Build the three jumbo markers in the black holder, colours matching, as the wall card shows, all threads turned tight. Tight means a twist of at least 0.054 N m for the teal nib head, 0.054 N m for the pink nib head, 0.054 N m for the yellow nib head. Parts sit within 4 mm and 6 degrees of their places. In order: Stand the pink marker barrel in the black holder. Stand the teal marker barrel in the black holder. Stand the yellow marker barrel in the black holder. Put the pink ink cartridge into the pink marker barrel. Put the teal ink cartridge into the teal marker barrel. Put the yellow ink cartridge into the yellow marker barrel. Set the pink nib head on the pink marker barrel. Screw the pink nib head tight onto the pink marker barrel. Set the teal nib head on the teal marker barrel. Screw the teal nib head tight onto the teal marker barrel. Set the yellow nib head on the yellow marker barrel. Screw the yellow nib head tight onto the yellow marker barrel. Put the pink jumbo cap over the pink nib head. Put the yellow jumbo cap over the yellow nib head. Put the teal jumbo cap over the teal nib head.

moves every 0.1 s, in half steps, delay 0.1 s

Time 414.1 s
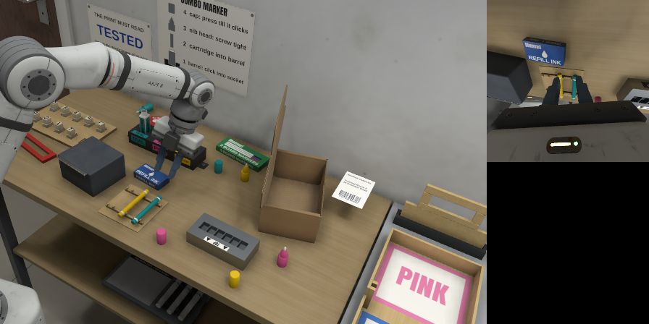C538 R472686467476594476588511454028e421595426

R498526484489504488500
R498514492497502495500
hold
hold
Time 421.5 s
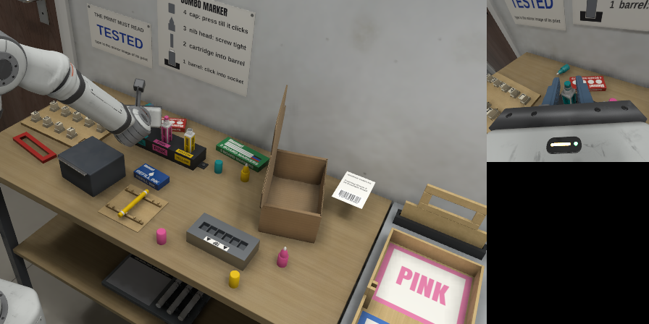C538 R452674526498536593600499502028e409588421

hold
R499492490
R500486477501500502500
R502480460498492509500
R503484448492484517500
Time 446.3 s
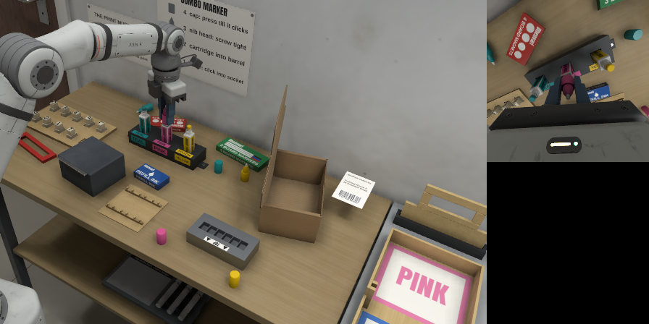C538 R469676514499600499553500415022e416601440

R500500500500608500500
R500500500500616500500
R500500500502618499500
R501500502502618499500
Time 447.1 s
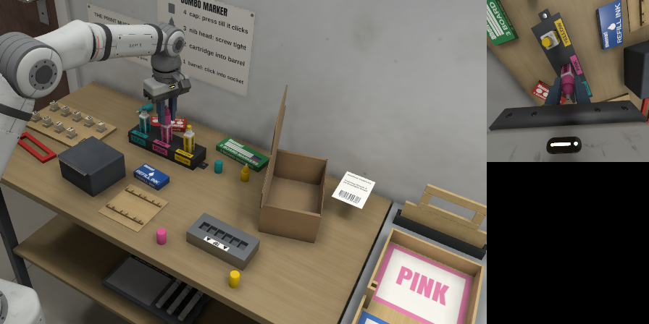C538 R469676514499600502412500452022e416600440

R502500501502618499500
R502500499501618498500
R502500499499618498500
R502500499500618500500
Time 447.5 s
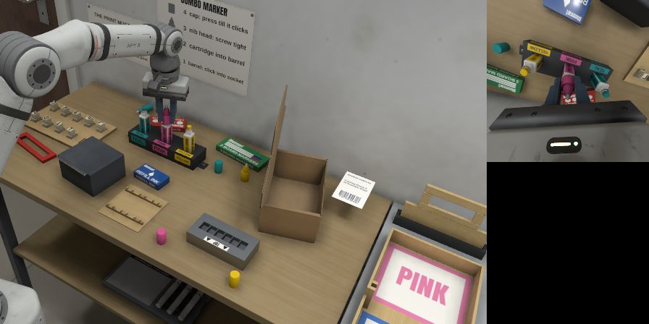C538 R469676514501600502405500532022e415599439

R502500499500618500500
R502500499499618498500
R502500499499618498500
R502500499499618498500
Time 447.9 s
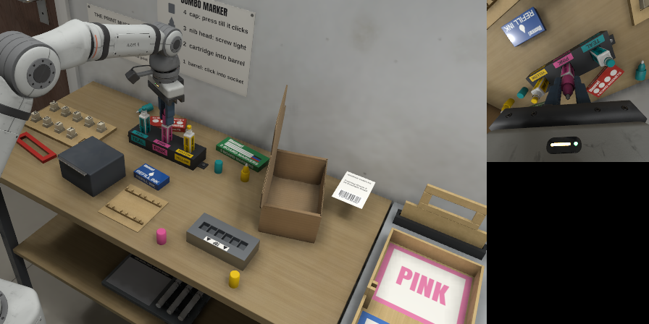C538 R469676514502600501461500592022e415600440

R502500499499618498500
R502500499499618498500
R502500499499618498500
R502500499501618498500
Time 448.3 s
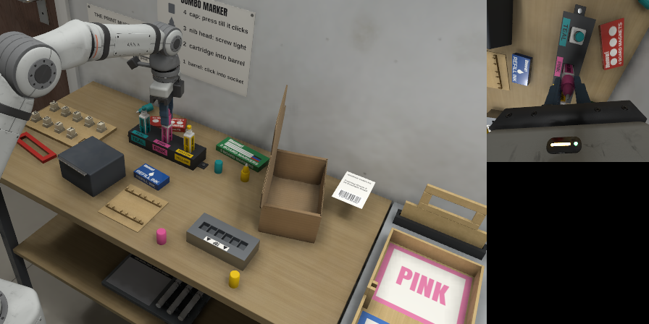C538 R469676514502600499542500591022e415600440

R502500499501618498500
R500500500499618498500
R500500500499618498500
R500500500499618498500
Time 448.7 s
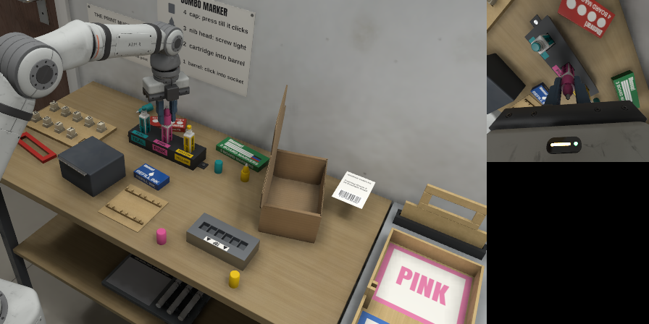C538 R469676514501600498598500520022e415601441

R500500500501614498500
R500500500502596499500
R502500499500572500500
R502500499500540500500
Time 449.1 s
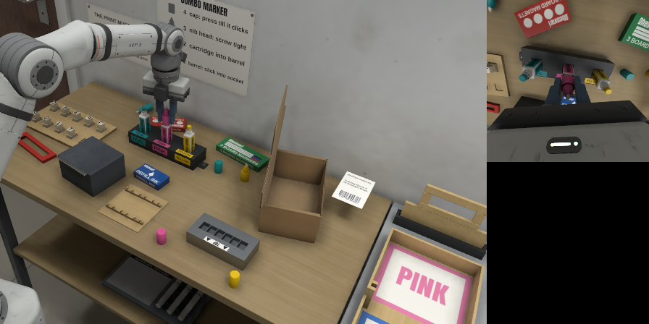C538 R469676514499600499593500463022e416601441

hold
hold
R500500500499500498500
hold
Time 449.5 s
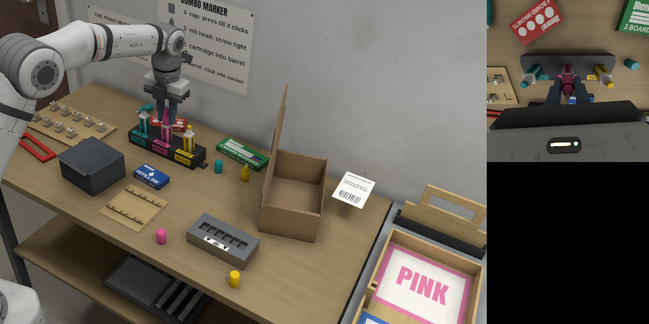C538 R469676514499600499590500457022e416601441

hold
R502500499500500500510
hold
hold
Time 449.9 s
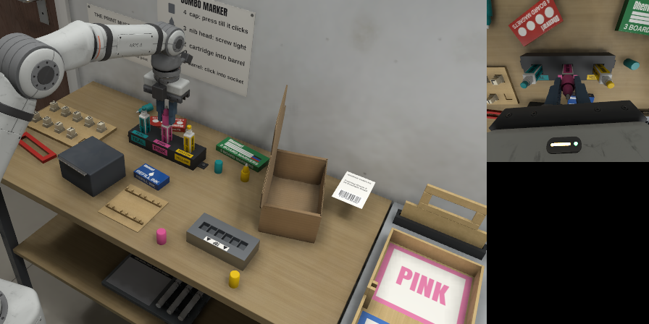C538 R469676514499600499590500457030e416601441

hold
R498500501500494500500
R498500501500462500500
R500500500502424499500
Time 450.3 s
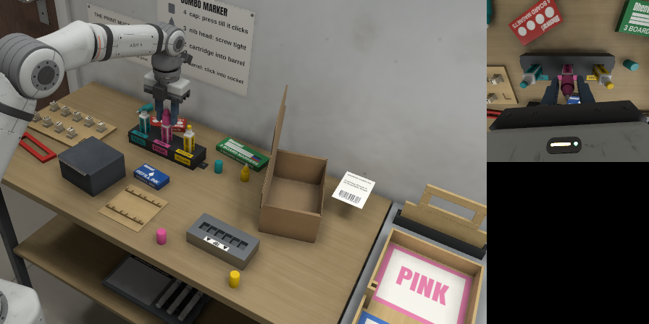C538 R469676514500600498594500467032e416601441

R500498500502398499500
R502498499500386500500
R500500500500382500500
R500500500500382500500
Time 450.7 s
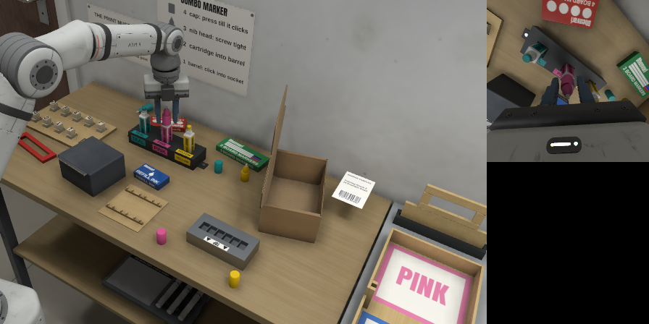C538 R469676514501600499591500542032e415601441

R500498500500382500500
R500498500500382500500
R500500500500382500500
R499500498500382500500
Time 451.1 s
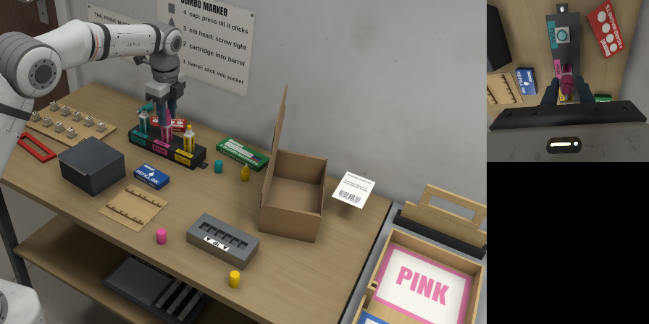C538 R469676514502600500530499595032e415600440

R500500500500382500500
R500500500500382500500
R500500500500382500500
R500500500500382500500
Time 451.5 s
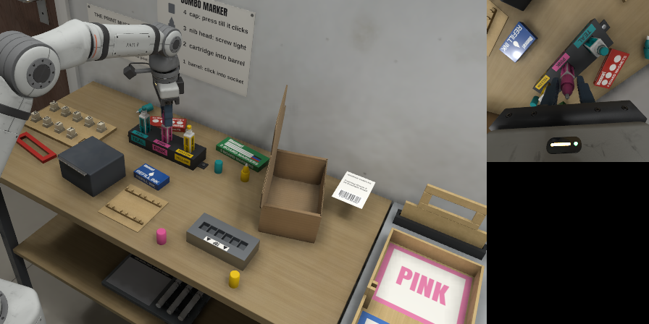C538 R469676515502600501450500586032e415599439

R500500500500382500500
R500500500500384500500
R500500500500394500500
R500500500500410500500
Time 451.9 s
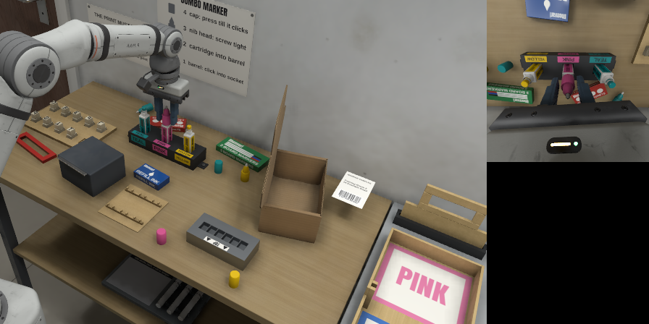C538 R469676515501600503403501524032e415599439

R500500500500444500500
hold
R500498500500496500500
R500498500500500500484
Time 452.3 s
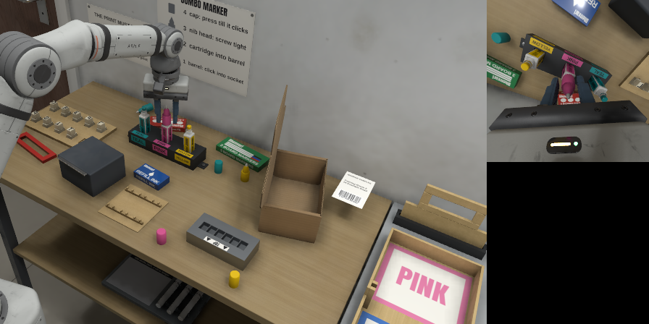C538 R469676515501600503400501499032e415600439

hold
hold
hold
R500500500500506500500
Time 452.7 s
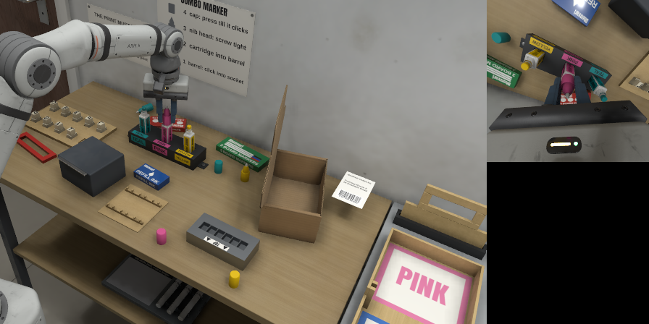C538 R469676515500600503400501499023e415600439

R500500500500540500500
R500500500500576500493
R500500500500602500504
R500500500500612500500
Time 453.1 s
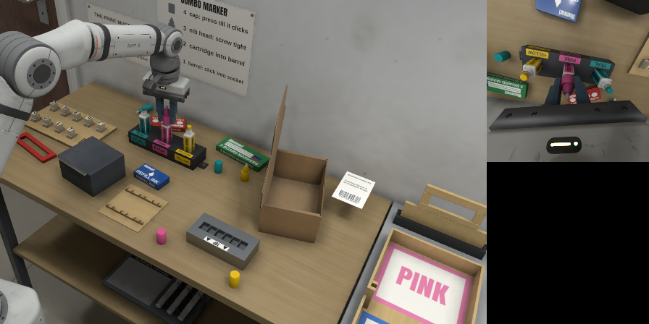C538 R469676515502600502414500552022e415600439

R500500500500618500500
R500500500500618500500
R500500500500618500500
R500500500502618499500
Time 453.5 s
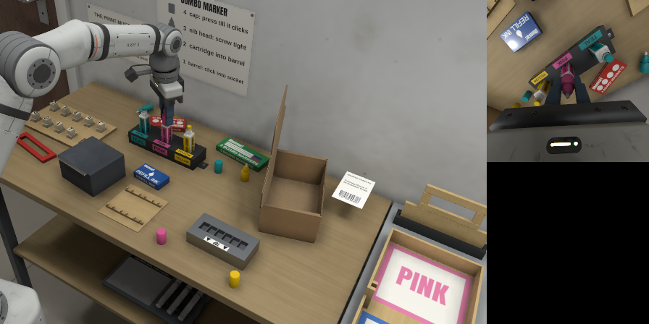C538 R469676514502600500481500598022e415600440

R500500500502618499500
R500500500502618499500
R500500500500618500500
R500500500500618500500
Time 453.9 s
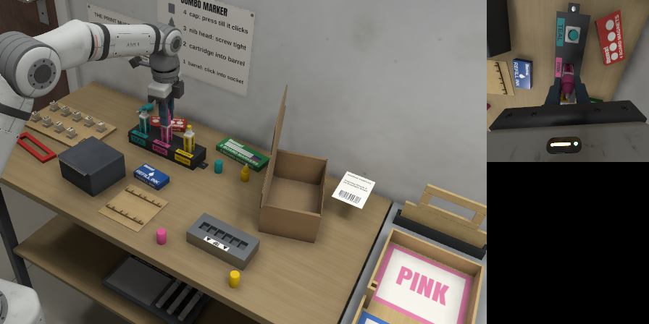C538 R469676514502600499560500580022e415600440

R500500500500618500500
R500500500502618499500
R500500500501618498500
R500500500501616498500
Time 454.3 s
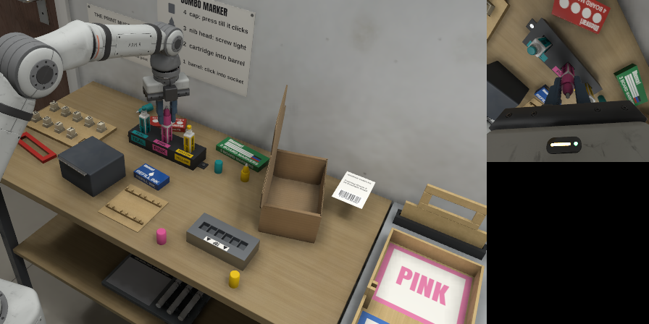C538 R469676514501600498598500520022e416601441

R501500502500606500500
R501500502500592500510
R501500502500556500500
R500500500501522498500
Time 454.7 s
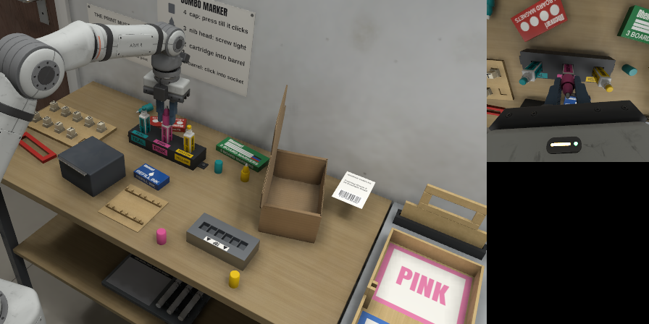C538 R469676514499600498591500459029e416601441

hold
R499500498500494500500
R500500500500460500500
R502500499500424500500
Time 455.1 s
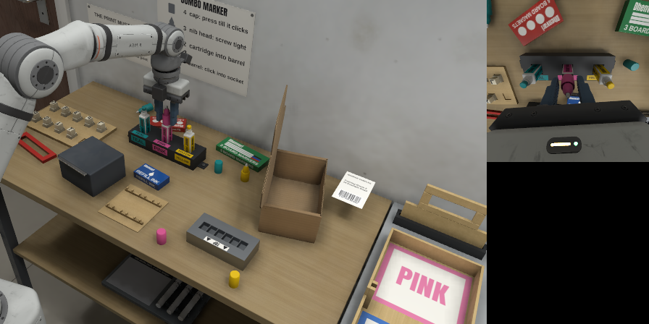C538 R469677514500600499594500467032e416601441

R500498500500398500500
R500500500500388500500
R500500500500382500500
R500500500500382500500
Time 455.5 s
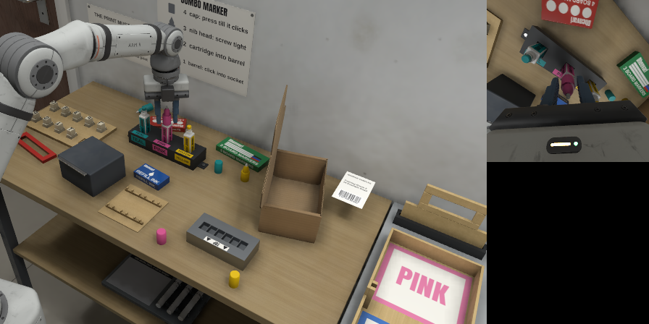C538 R469676514502600499586499551032e415601440

R500500500500382500500
R500500500500382500500
R500498500500382500500
R500498500500382500500
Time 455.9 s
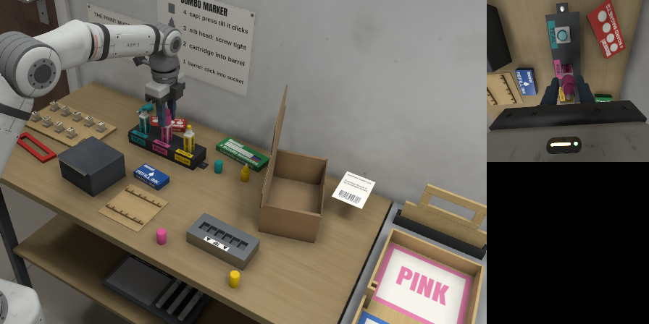C538 R469676515503600500520499598032e415600440

R500500500500382500500
R500500500500382500500
R500500500498382501500
R500500500498382501500
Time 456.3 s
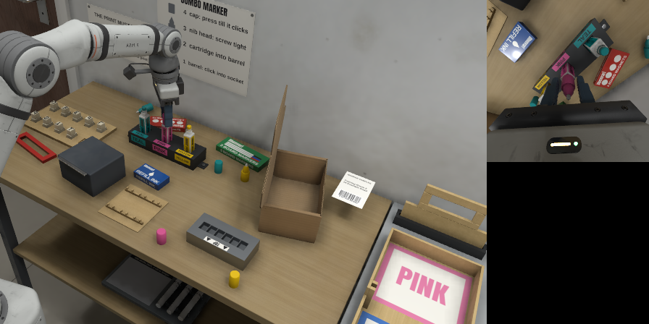C538 R469676515503600501450500587032e415600439

R500500500500382500500
R500500500500384500500
R500498500500394500500
R500500500500408500500
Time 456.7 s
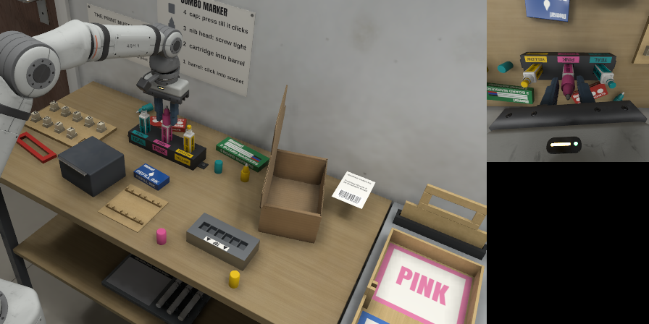C538 R469676515501600502401501516032e415600439

R499500498500444500500
R499500498500478500500
hold
R500500500500500500484
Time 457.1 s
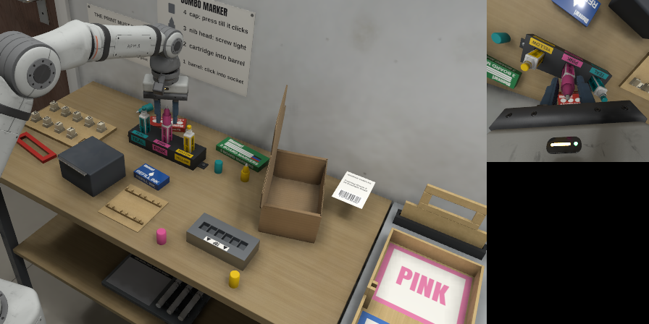C538 R469676515501600502400501499032e415600439

hold
hold
hold
hold
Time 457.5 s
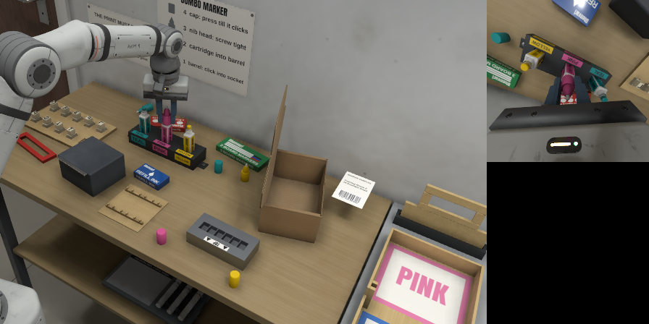C538 R469676515501600502400501499022e415600439

hold
R500500500500506500493
R500500500500540500504
R500500500500576500500
R500500500500602500500
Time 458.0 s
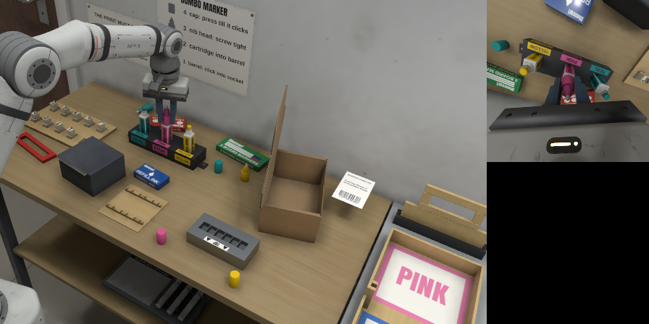C538 R469677515501600502403501525022e415600439

R502500499500612500500
R502500499500618500500
R500500500500618500500
R500500500500618500500
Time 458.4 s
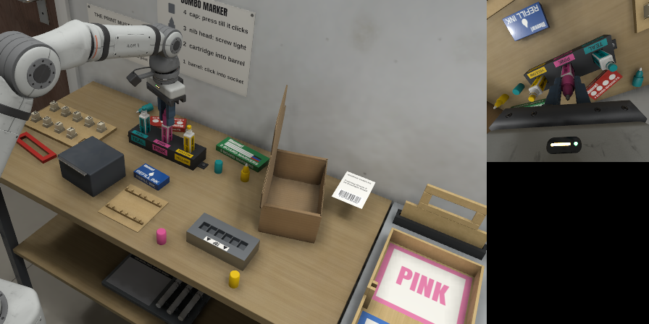C538 R469677514502600501452500588022e415600440

R500500500502618499500
R502500499502618499500
R500500500500618500500
R500500500500618500500
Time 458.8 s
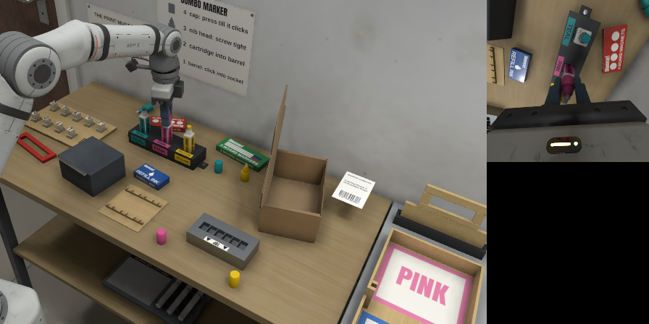C538 R469677514502600500532500595022e415600440

R500500500499618498500
R500500500501618498500
R500500500502618499500
R500500500502618499500
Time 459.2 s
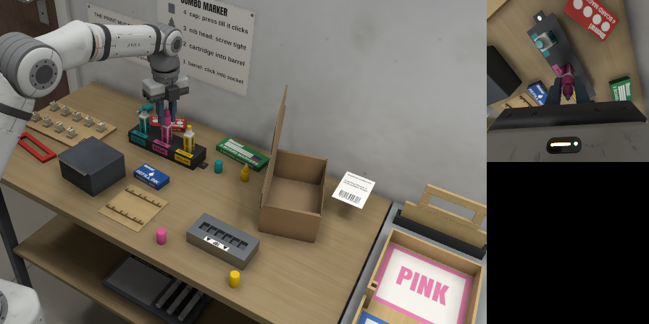C538 R469677514501600499592500540022e415601441

R500500500500616500500
R500498500500608500500
R500498500500592500500
R500498500499558498500
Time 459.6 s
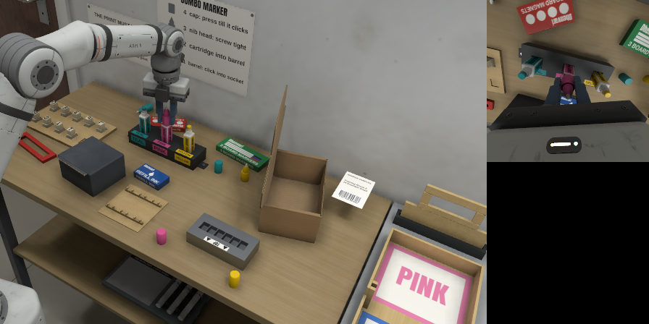C538 R469677514500600499594500467023e416601441

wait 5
R502498499
hold
hold
R502498499500502500516
hold
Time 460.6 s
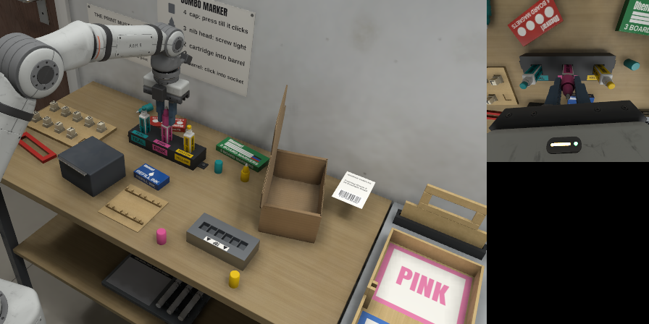C538 R469677514500600499591500458022e416601441

hold
hold
hold
hold
R500488500
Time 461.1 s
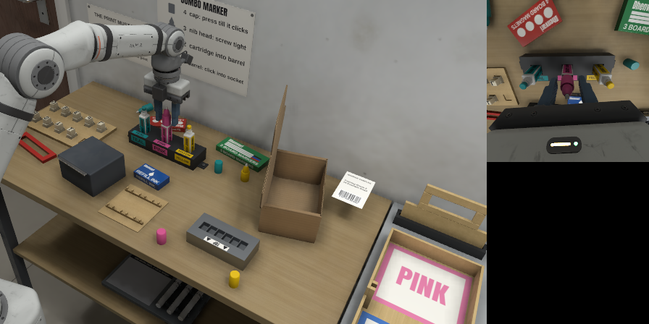C538 R469676514500600499590500457038e416601441

R500472500500498500500
R498450501502494499500
R495438505501486498504
R484442525500464494500
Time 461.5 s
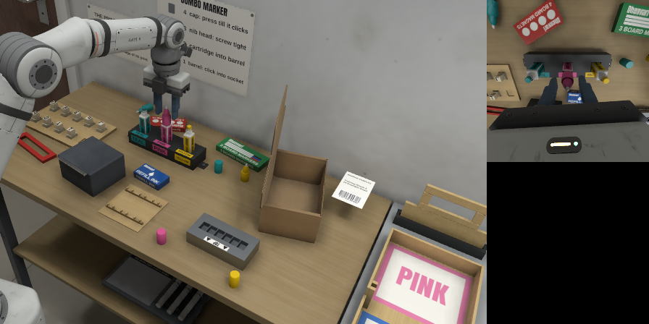C538 R469668515501600499592499461038e415600440

R473460546501438489500
R463486563500416485500
R461502566500406484500
R461514566499400482500
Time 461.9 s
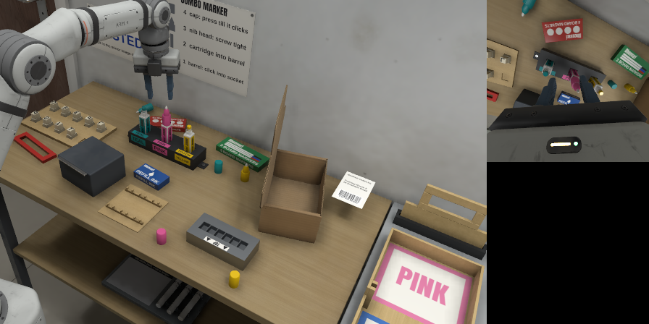C538 R461664528511599503597488522042e410601444

R464518561497398480500
R467524556494396479500
R468528554493396479500
R470530551492398477500
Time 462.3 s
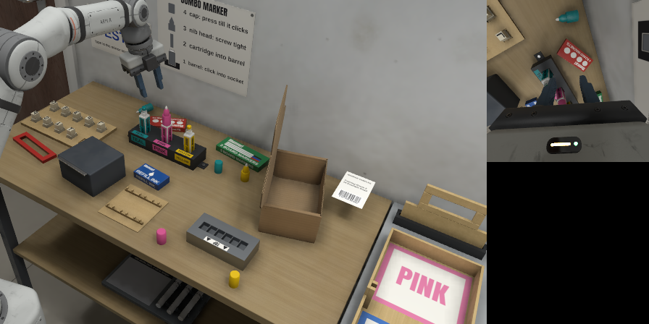C538 R454669540522597510554479581042e405602448

R470532551492398475500
R470536551489398474500
R472542551489400472500
R472548553488402470500
